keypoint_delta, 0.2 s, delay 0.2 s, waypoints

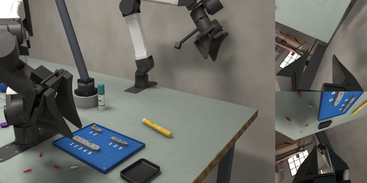R -137 244 471, 82 54 -18, 36 -24 90, 31. L 277 192 965, 37 73 -58, 63 26 73, 75. Camera 361, 0 32 95, 100 0 0

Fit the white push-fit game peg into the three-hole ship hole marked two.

R497502490504510538483523520
